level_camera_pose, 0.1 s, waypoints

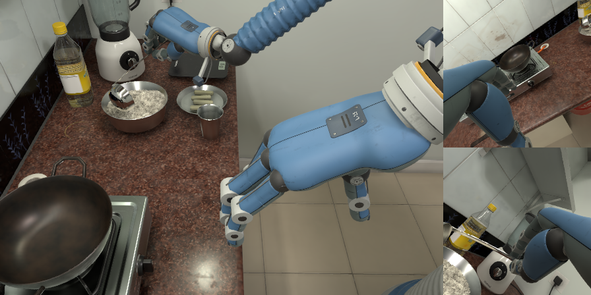R -206 556 1032, -52 68 52, -61 -72 33, 0, tips 27 60 197, 38 83 199, 7 84 198, -22 85 192. L 116 437 332, 0 100 0, 100 0 -1, 154, tips 27 17 196, 37 -167 198, 7 -168 200, -22 -169 194. Camera 749, 0 69 73, 100 -1 0
R448639508448568552439428533000t500500500i500500500m500500500r500500500 L529609333500600500600500499154t500500500i500500500m500500500r500500500

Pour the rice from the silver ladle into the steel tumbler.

R449652510447571546440430539000t502521492i498487495m500494497r500498499
